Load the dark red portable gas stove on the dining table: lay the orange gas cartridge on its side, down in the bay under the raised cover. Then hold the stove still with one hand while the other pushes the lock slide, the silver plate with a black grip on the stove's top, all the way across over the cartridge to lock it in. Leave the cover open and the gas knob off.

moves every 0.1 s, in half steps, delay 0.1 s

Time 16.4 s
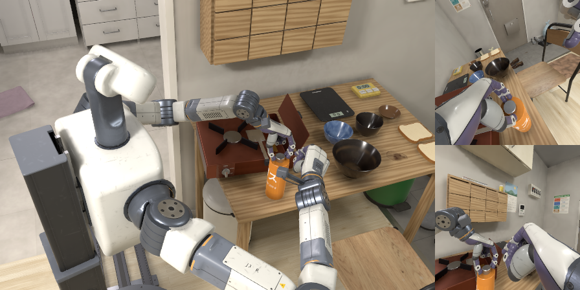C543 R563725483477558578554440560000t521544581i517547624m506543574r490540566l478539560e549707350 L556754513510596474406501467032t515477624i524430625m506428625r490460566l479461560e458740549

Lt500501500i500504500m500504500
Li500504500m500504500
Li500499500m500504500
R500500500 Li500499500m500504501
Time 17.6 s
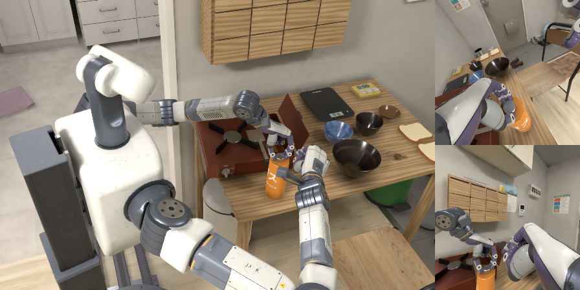C543 R563725483477558578554441560000t521544581i517547624m506543574r490540566l478539560e549707350 L556754513509596474406500467023t515473624i525435625m505435625r490460561l479460555e459740549

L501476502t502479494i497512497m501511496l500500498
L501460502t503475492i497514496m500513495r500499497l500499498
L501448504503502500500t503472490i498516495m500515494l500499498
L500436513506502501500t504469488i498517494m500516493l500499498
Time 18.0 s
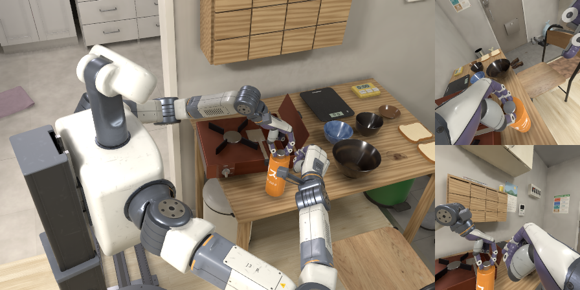C543 R563725483477558578554441560000t521544581i517547624m506543574r490540566l478539560e549707350 L557749513509596474406500467024t515474624i524435625m506435625r490460558l479459553e460739550

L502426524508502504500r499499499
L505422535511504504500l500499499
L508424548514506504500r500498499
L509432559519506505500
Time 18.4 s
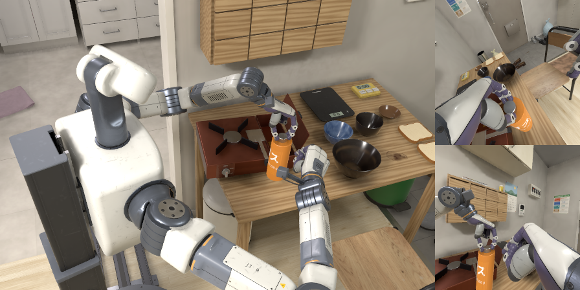C543 R563725483477558578554441560000t521544581i517547624m506543574r490540566l478539560e549707350 L557735519507598480405500469023t515474624i525436625m507435625r490459556l478458551e465730552

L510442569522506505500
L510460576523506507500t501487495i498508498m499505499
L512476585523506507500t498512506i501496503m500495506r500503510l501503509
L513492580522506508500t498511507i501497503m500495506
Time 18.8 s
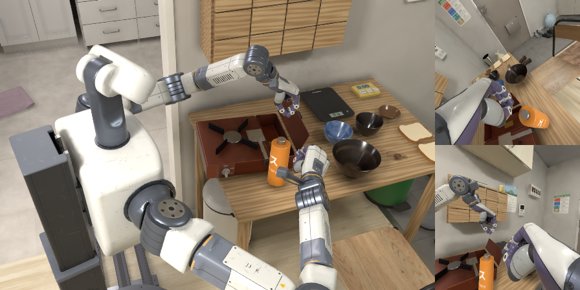C543 R563725483477558578554441560000t521544581i517547624m506543574r490540566l478539560e549707350 L559724534502600495404501474000t516454619i522446623m506448620r490457556l478458551e467719555

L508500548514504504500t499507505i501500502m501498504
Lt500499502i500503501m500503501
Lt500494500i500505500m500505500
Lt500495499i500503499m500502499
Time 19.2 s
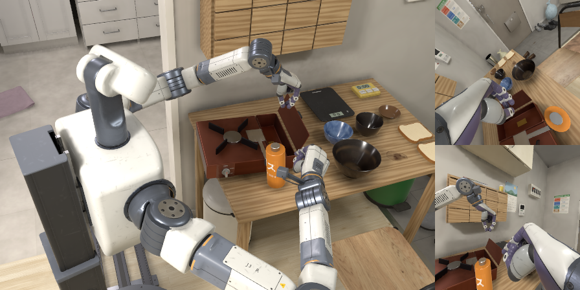C543 R563725483477558578554441560000t521544581i517547624m506543574r490540566l478539560e549707350 L561723543499600503403500476001t515461625i524445626m506446625r490460566l479461560e468714556

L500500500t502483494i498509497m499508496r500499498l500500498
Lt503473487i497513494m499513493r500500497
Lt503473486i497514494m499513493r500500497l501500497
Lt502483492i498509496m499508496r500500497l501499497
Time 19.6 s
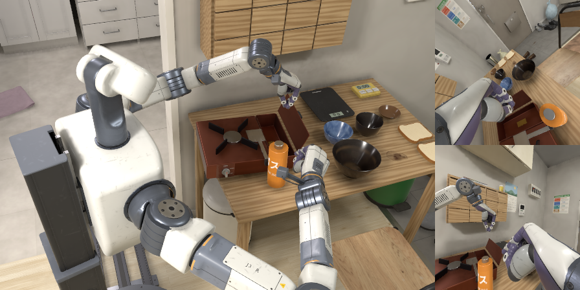C543 R563725483477558578554441560000t521544581i517547624m506543574r490540566l478539560e549707350 L561723543499600503403500476000t515454623i524449625m506450624r490460564l479461558e467715556

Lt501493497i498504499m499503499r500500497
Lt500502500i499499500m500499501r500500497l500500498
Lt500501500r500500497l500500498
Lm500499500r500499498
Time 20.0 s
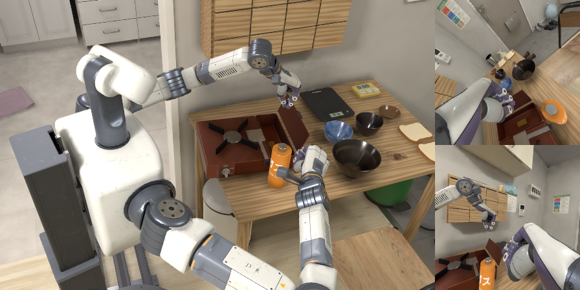C543 R563725483477558578554441560000t521544581i517547624m506543574r490540566l478539560e549707350 L561723543499600503403500476000t516456623i524448625m506450625r491460560l479460555e467714556

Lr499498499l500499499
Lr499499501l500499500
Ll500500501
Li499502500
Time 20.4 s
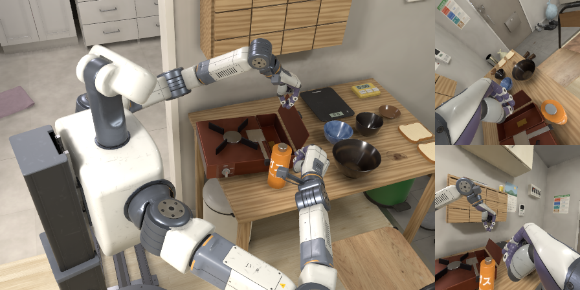C543 R563725483477558578554441560000t521544581i517547624m506543574r490540566l478539560e549707350 L561723543499600503403500476000t516457623i524448625m506449625r490459559l479459554e467714556

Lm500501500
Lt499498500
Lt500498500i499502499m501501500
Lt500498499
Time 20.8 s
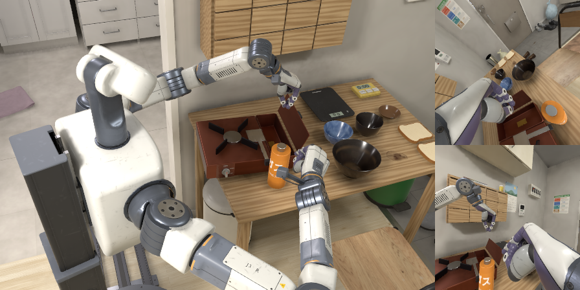C543 R563725483477558578554441560000t521544581i517547624m506543574r490540566l478539560e549707350 L561723543499600503403500476000t515457624i524448626m506449625r490459560l478460555e467715556

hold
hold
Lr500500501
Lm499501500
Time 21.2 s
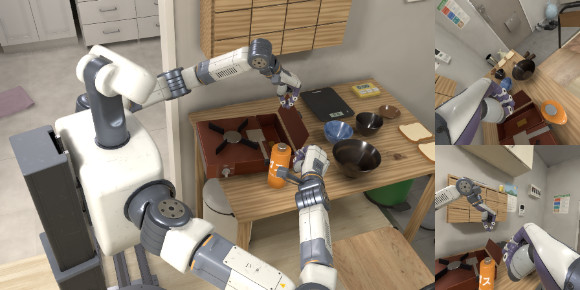C543 R563725483477558578554441560000t521544581i517547624m506543574r490540566l478539560e549707350 L561723543499600503403500476000t515457623i523448625m507449625r490459560l478460555e467715556

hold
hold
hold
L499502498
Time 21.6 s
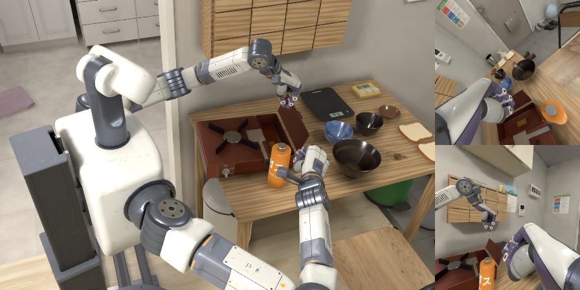C543 R563725483477558578554441560000t521544581i517547624m506543574r490540566l478539560e549707350 L561723543499600503403500476000t515457623i523448625m506450625r490459561l478460555e467715556

L499506496497500500500t499502501i501497501m501496501l501500501
L498512491493502498500t500516502i501489501m501488500r500500502l500500502
L497518487490502498500t500524502i503473501m501468502r500499503
L496522485487502497500t500528500i501472500m500476500r500499503l500500502
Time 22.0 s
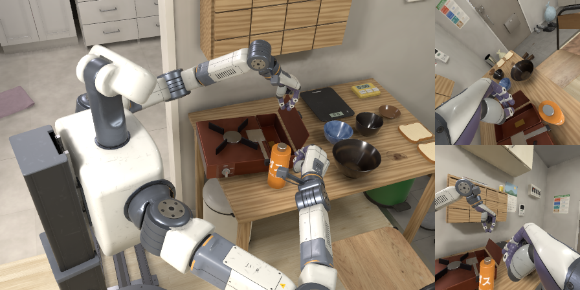C543 R563725483477558578554441560000t521544581i517547624m506543574r490540566l478539560e549707350 L560725542500600500403500477009t515466625i524441626m506442625r490459562l478460556e467716556

L496526483485502497500t500519499i499481499m500481499r500500502l500500502
L496526483485502497500r500500502
L498528481487502497500r500501501
L496526480486502496500r500501501l501500501
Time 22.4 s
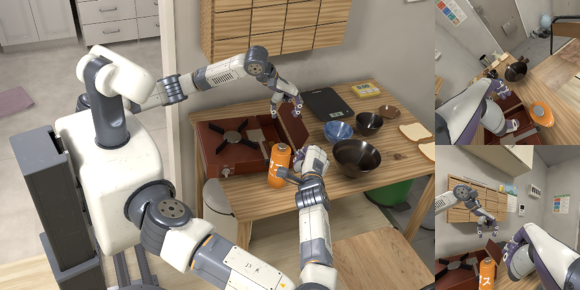C543 R563725483477558578554441560000t521544581i517547624m506543574r490540566l478539560e549707350 L560730538502600491402500478056t515488624i524417626m507417625r490459565l478460558e465721556

L496526480485502497500r500501501
L495526481485502497500l501501501
L496526483487502497500
L496524483487502497500
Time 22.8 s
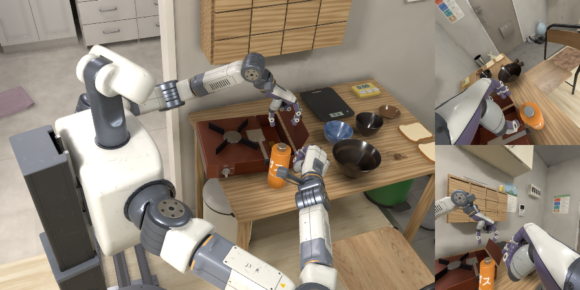C543 R563725483477558578554441560000t521544581i517547624m506543574r490540566l478539560e549707350 L559736533504598481402500479057t515489624i524417625m507417625r490460566l479461559e462726555

L497522484487502497500
L497514490
L498510494496500498500
L500504497497500500500
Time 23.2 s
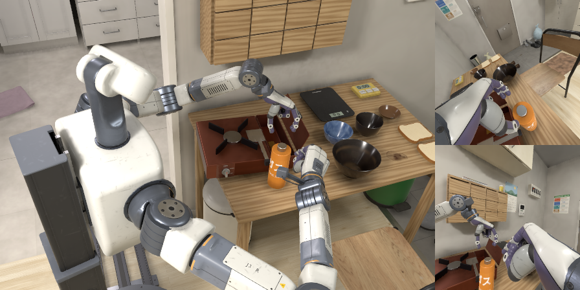C543 R563725483477558578554441560000t521544581i517547624m506543574r490540566l478539560e549707350 L558739530505596474402500480057t515489624i524417625m507417625r490460566l479461559e460731554

hold
hold
hold
hold
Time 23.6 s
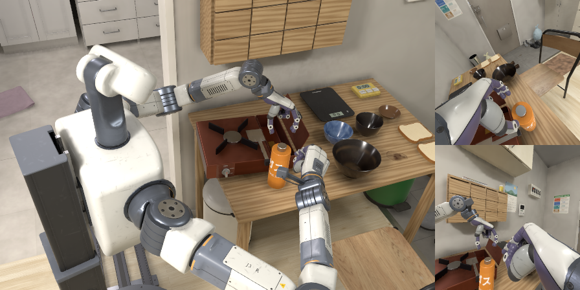C543 R563725483477558578554441560000t521544581i517547624m506543574r490540566l478539560e549707350 L559740530505596473402500480057t515489624i524417625m507417625r490460566l479461559e460731554

hold
hold
L500508497t500495500i500505500m500505500
L501518494
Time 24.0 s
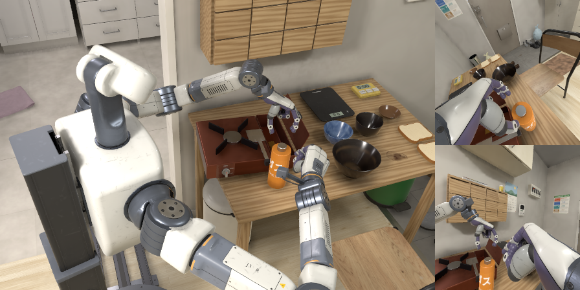C543 R563725483477558578554441560000t521544581i517547624m506543574r490540566l478539560e549707350 L559740530505596473402500480057t515489624i524417625m507417625r490460566l479461559e460731554

L501534489t500499500i500501500m499500500
L502546486t500492499i499503499m500503499r500500499l500500499
L502550486t500501500i500501500m500501500r500500501l500500501
L503546487t500494500i500504500m500504500r500500499l500500499
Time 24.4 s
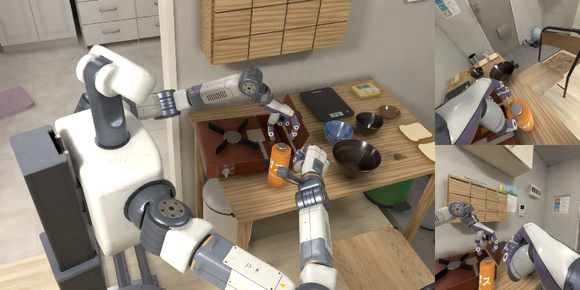C543 R563725483477558578554441560000t521544581i517547624m506543574r490540566l478539560e549707350 L559747528505596473402500480046t515483624i523422625m506421625r490460566l479461559e459734553

L502534490t500501500i500499500m500499500r500500501l500500501
L502526493t500493500i500503500m500503500r500500499l500500499
L502516496t500497500i500505500m500504500r500500501l500500501
Lt500496500i500504500
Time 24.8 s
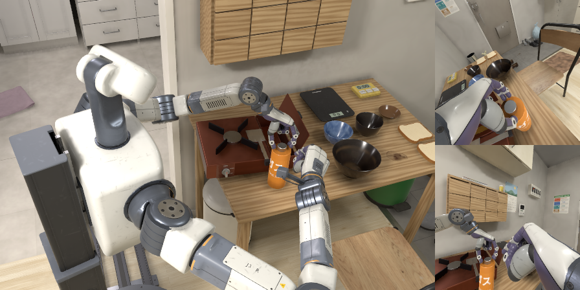C543 R563725483477558578554441560000t521544581i517547624m506543574r490540566l478539560e549707350 L559754526505596473402500480041t515480624i524424625m506423625r490460566l478461559e458738552

L499504498t500497500i500505500m500504500
Li500504500m500504500
Lt500497500i500504500m500504500
Lt500497500i500504500m500504500
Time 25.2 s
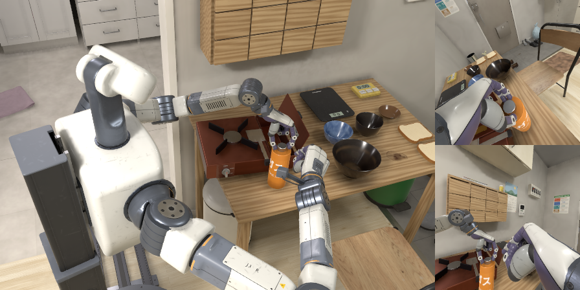C543 R563725483477558578554440560000t521544581i517547624m506543574r490540566l478539560e549707350 L559754526506596473402500480032t515476624i524431625m506428625r490460567l478461560e457739551

L498502501t500497500i500504500m500504500
L498500501t500496500i500499500m500504501
Lt500501500i500499500m500504501
L500500500t500495499i499504499m500502500r500500499l501500499
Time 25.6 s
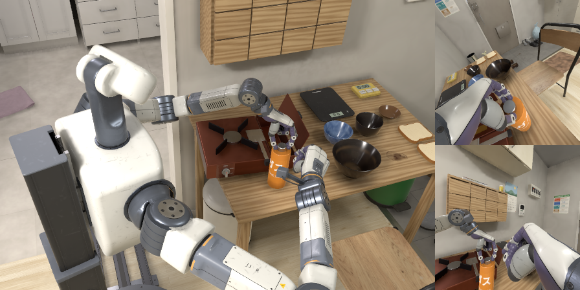C543 R563725483477558578554441560000t521544581i517547624m506543574r490540566l478539560e549707350 L559754526506596473402500480028t515474624i524431626m507431625r490460567l478461560e457739551

Lt501482495i499511498m499507497r500500497l501500497
L500500500t503470489i498516495m499512494
L500498500t502473491i498514496r500500497l501500497
L501492502t502477492m500511496r500500497l501500497
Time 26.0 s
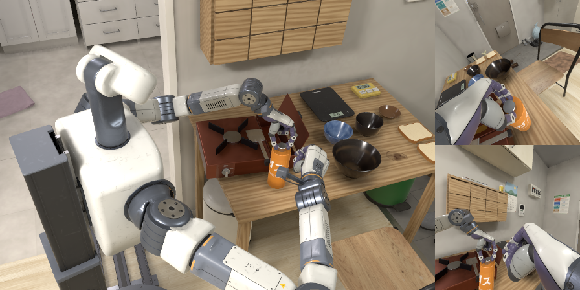C543 R563725483477558578554441560000t521544581i517547624m506543574r490540566l478539560e549707350 L559754526505596473402500480024t515472624i524434625m506433625r490460564l479461557e457739551

L501486502t502479494i499512497m500510497r500500497
L500480500t503477492i499513496m500511496r500500497l500500498
L499482498t503474491i498514496m500512495r500500497l500500498
L500486500t503471489i497516495m500514494l500500498
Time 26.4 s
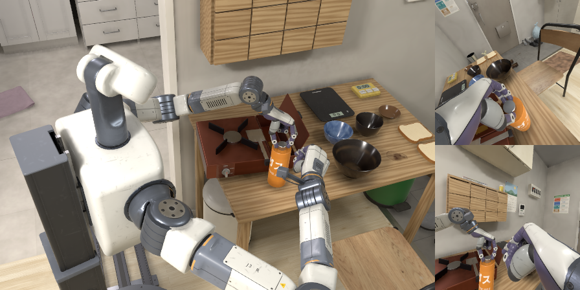C543 R563725483477558578554441560000t521544581i517547624m506543574r490540566l478539560e549707350 L559752526505596473402500480024t515472624i524434625m506433625r490460560l479461554e458738552

L500490500t504469488m499515494r500499497l500499498
L500492500
Ll500499499
hold
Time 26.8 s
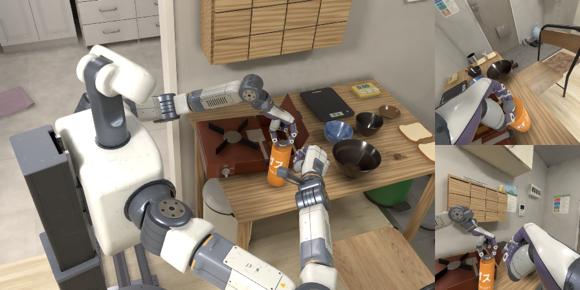C543 R563725483477558578554441560000t521544581i517547624m506543574r490540566l478539560e549707350 L559751526505596473402500480024t515472624i524434625m505433625r490460557l479460552e458737552

Lr499499499l500499499
hold
hold
L500492500i498517495r500498499
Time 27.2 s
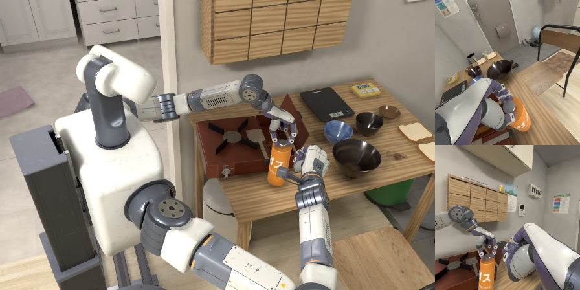C543 R563725483477558578554441560000t521544581i517547624m506543574r490540566l478539560e549707350 L559750526505596473402500480024t515472624i524434625m505433625r490459556l478459551e458737552

L501486502
L501474502
L503466500
L506454501
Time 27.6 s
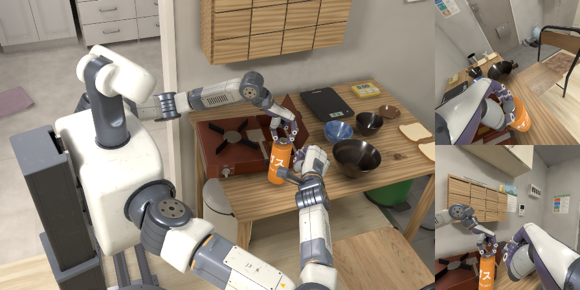C543 R563725483477558578554441560000t521544581i517547624m506543574r490540566l478539560e549707350 L559747526505596473402500480023t515472624i524434626m505433625r490457556l478459551e459736552

L507444502
L505438506502500499500
L506438511504502499500
L505444519508502501500
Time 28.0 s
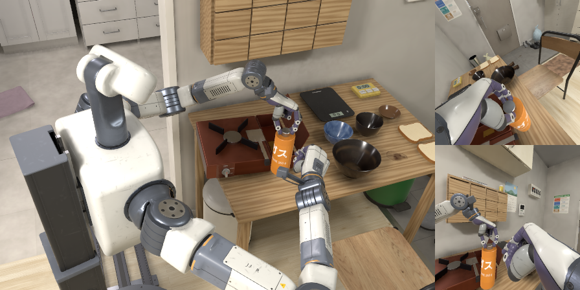C543 R563725483477558578554441560000t521544581i517547624m506543574r490540566l478539560e549707350 L561738527506596473402500480023t515472624i524434626m505433625r490457556l478459551e463731552

L504452527513500503500
L503464539517500505500
L502474547522500505500
L501484553525500506500
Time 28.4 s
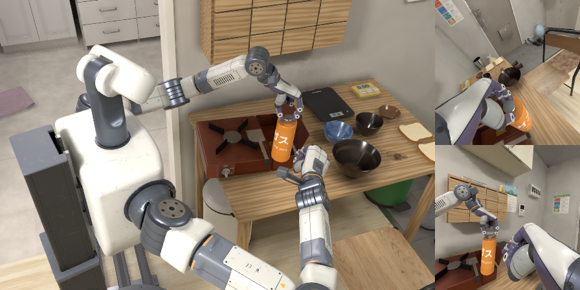C543 R563725483477558578554441560000t521544581i517547624m506543574r490540566l478539560e549707350 L562728534503598483402500481023t515472624i524434626m505433625r490457556l478459551e466723554

L501494553527500504500
L503504554527500504500e493480511
L503512554525500506500e495482509
L503516554524500504500e492488509
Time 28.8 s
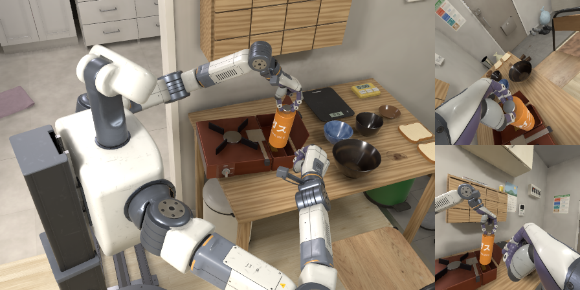C543 R563725483477558578554441560000t521544581i517547624m506543574r490540566l478539560e549707350 L562728546500600501402500481023t515472624i524434626m505433625r490457556l478459551e467718556

L503518552524500504500
L502520544521500504500
L501516533515500503500
L500510523511500501500
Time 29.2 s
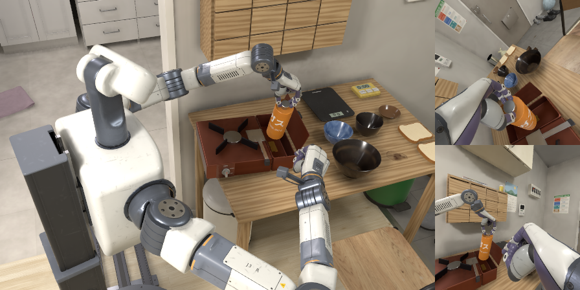C543 R563725483477558578554441560000t521544581i517547624m506543574r490540566l478539560e549707350 L563732556497599516402500481023t515472624i525434626m505433625r490457556l478459551e465716557

L500506513
L499502506503500500500i497517494
L500500503503500500500
hold
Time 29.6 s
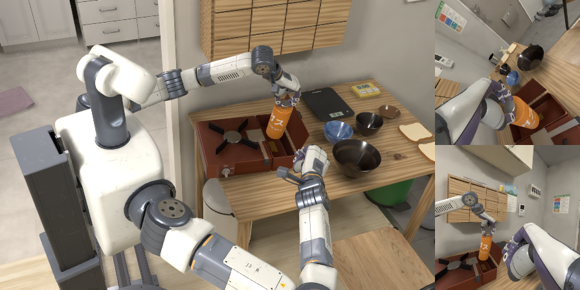C543 R563725483477558578554441560000t521544581i517547624m506543574r490540566l478539560e549707350 L563734559496598520402500481023t515472624i525434626m505434625r490457556l478459551e465716557

hold
hold
hold
hold
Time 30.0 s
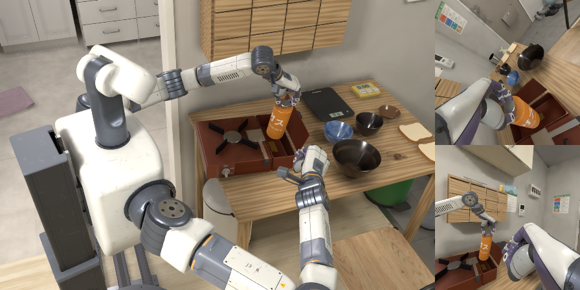C543 R563725483477558578554441560000t521544581i517547624m506543574r490540566l478539560e549707350 L563734559497598520402500481023t515472624i525435625m505434625r490457556l478459551e465716557

L498500504
L499506511
L499516524
L498526535501498502500
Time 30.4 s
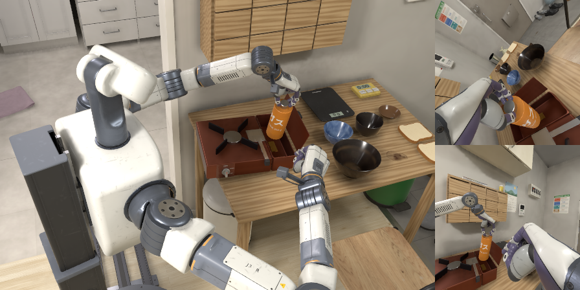C543 R563725483477558578554441560000t521544581i517547624m506543574r490540566l478539560e549707350 L563735561496598520402500481023t515472624i525435625m505434625r490457556l478459551e465716557

L494536546504498502500
L489540550
L486542553506500501500
L487542551
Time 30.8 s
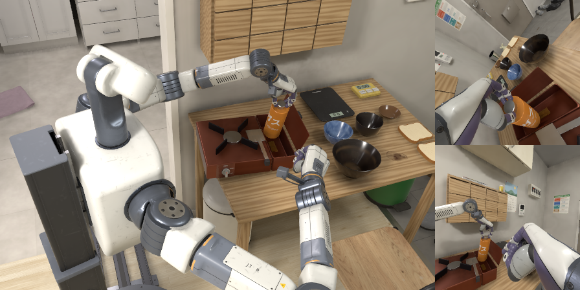C543 R563725483477558578554441560000t521544581i517547624m506543574r490540566l478539560e549707350 L562743570495597522402500480023t515472624i525435625m505434625r490457556l478459551e462719558

L491538543
L494534531503500500500
L498526507508500501500
L502520483513500503500
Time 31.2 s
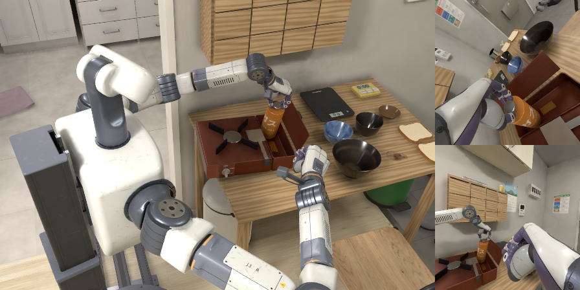C543 R563725483477558578554441560000t521544581i517547624m506543574r490540566l478539560e549707350 L560750578495597523402500480023t515472624i525435625m505434625r490457556l478459551e459722559

L506516459519500505500
L509516444525500506500i496517494m501513494
L512522439528500506500
L512526442528498506500e523508481
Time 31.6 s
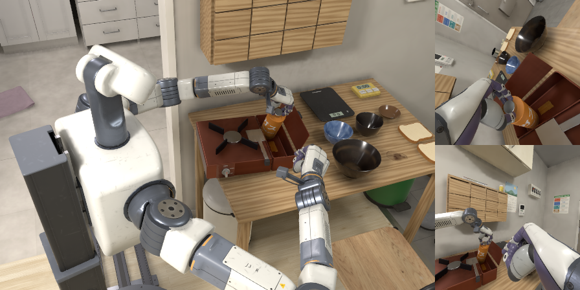C543 R563725483477558578554440560000t521544581i517547624m506543574r490540566l478539560e549707350 L561754570493592538402500480023t515472624i524435625m506434624r490457556l478459551e460724558

L512532442529500507500
L511536440532500508500
L510540443532500508500
L510544448532500508500
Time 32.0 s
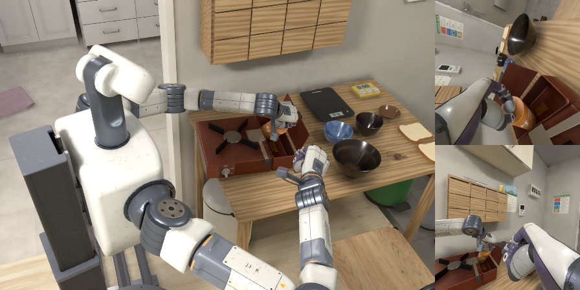C543 R563725483477558578554440560000t521544581i517547624m506543574r490540566l478539560e549707350 L563760559488582557402500480023t516473624i523435625m506434624r490457556l478459551e466727553

L507550458531500506500
L503554469528500506500t502476492i498514495m500509497l500499500
L500556484522500505500t502478493i498513496m500508498
L497556497514500504500
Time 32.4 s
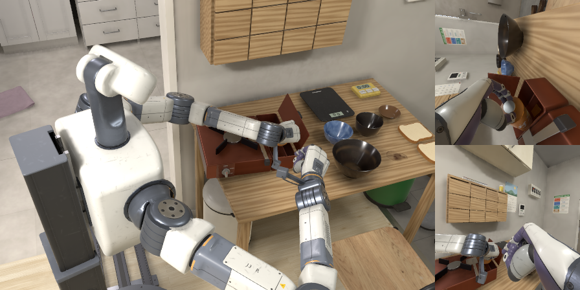C543 R563725483477558578554441560000t521544581i517547624m506543574r490540566l478539560e549707350 L564770551485567573402500480024t515473624i524434625m506434624r490457556l478458551e471732545

L495552507503500500500
L493546513494500499500t501483495i498510497m500506498
L494538515487500497500t500494499i499503499m500502499e486508508
L494530512481500495500t500501500i500499500m500499500
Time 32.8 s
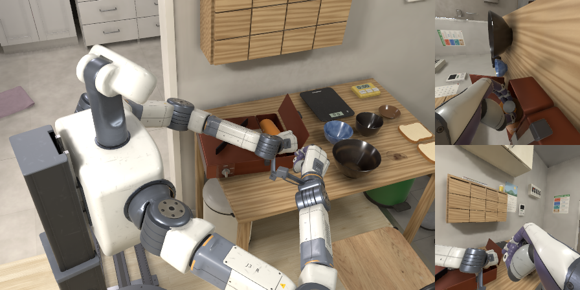C543 R563725483477558578554441560000t521544581i517547624m506543574r490540566l478539560e549707350 L563780553485566574402499480025t515473624i523434626m506433624r490457556l478458551e471736542

L498520504478500495500t500503500i500497500m500497501
L500510497478500495500
L501508492478500495500i500499500m500498500
L501506489479500496500t502503500i500499500
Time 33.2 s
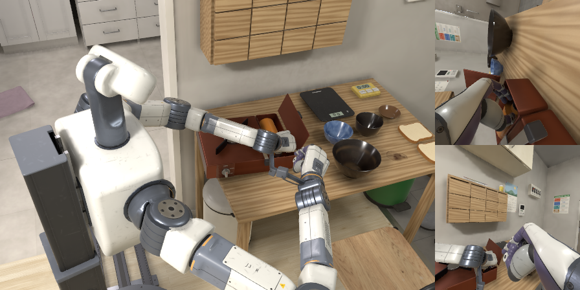C543 R563724483477558578554440560000t521544581i517547624m506543574r490540566l478539560e549707350 L563784553487576563402500480027t513473624i523431626m506431625r490457556l478458551e468737544

L503506487483500498500t504504501m500498500
L503504487489500499500t504506501
Lt505507501m501496500
hold
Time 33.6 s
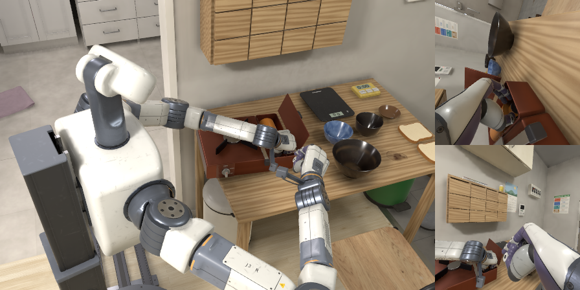C543 R563725483477558578554440560000t521544581i517547624m506543574r490540566l478539560e549707350 L564784551488583555402500479027t513473624i523430626m506432624r490457556l478458551e467737545

Lt505508501
Lt506509501m501495501
Lm501494501
L501502492t506510501
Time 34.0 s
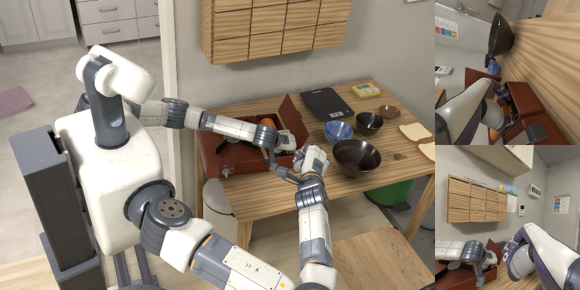C543 R563725483477558578554441560000t521544581i517547624m506543574r490540566l478539560e549707350 L564784552488583555402500479027t514473624i523430626m506432624r490457556l478458551e467737545

L500494490t506511500m501493500
L500480487
L500466487t505510500
L500452487500500500500t500504501m500500501r500503510l501503509
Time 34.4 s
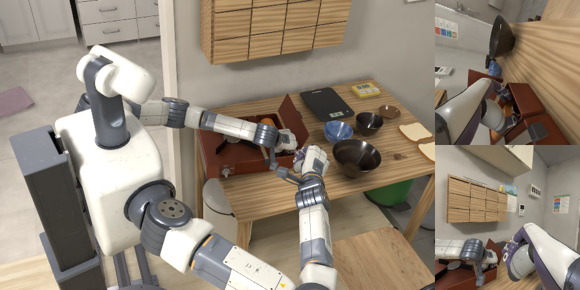C543 R563725483477558578554441560000t521544581i517547624m506543574r490540566l478539560e549707350 L564781550488583555402500480036t519479624i523430626m507426624r490457556l478458551e467737546

L497442487499500498500t497492500i500504499m499503500l501503508
L494446489496498495500t497480497i499509498m499507499r500501505l501502504e498480514
L488456494490494490500t499472492i499513496m499511496r500499498l500499498
R498506504 L483472501483490485500t498501501i500498501m500503501r500500502l500500501
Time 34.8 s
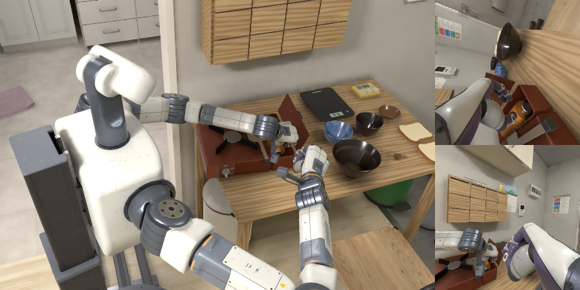C543 R563725483477558578554441560000t521544581i517547624m506543574r490540566l478539560e549707350 L563770547490584553402502479020t517469623i523436624m506430624r490460564l479461558e467734547

R494514512 L477484506479486481500t499504502i500497501m500500501r500500502
R489532527500498497500 L472492510477486478500t498514504i501492502m500498502l500500502
R481552543502494496500 L470496511474484477500m500499501r500500501l500500501
R474570557502494493500 L470498511474484477500
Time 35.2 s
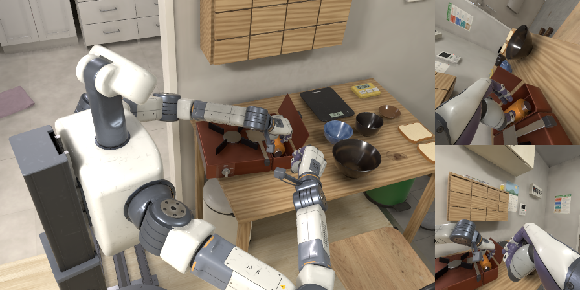C543 R561729487476558578552440560000t521544581i517547624m506543574r490540566l478539560e549712352 L558767548498592539406511469023t515471624i523434625m506432624r490459565l478461559e460735552

R470580565502494493500 L470496511474484477500
R470584568502494493500 L469498509476484476500
R468586569502492493500 L469498509474484474500
R467586570502492493500 L469498509474484474500e443516512
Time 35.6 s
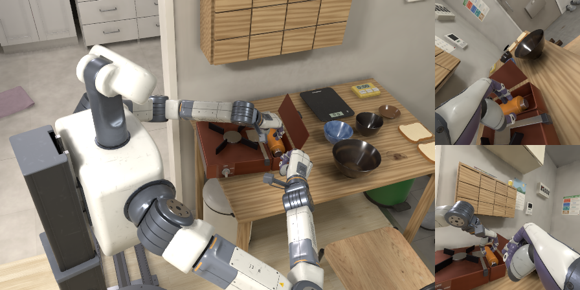C543 R556745500475558578546437562000t521544581i517547624m506543574r490540566l478539560e550728364 L553767550511597522413520456027t515474624i524432625m506432625r490460566l478461559e450740555

R467586570502494493500 L470498511473484476500
R468584569505494493500 L469498509474486477500
R468586569505494493500e482550576 L469498509474486477500
R470582568502494493500e483536575 L469498509476484476500
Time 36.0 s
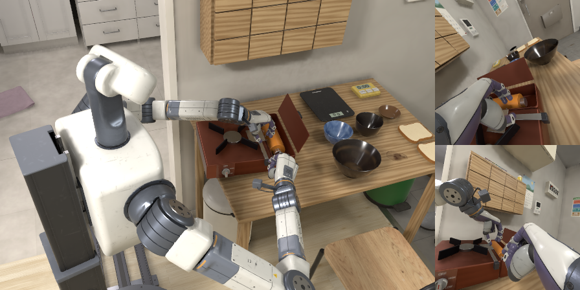C543 R549763515473557578540433563000t521544581i517547624m506543574r490540566l478539560e547741379 L547766551526596505422524442027t515474624i524432625m506432625r490460566l478461559e438743557

R472576564502494493500e485528574 L469500509474484474500
R476562550501496494500e488518561 L469500509476484476500
R484544534500498497500e491512543 L469500509474484477500
R492524519500498497500e493506526 L471498508474484477500
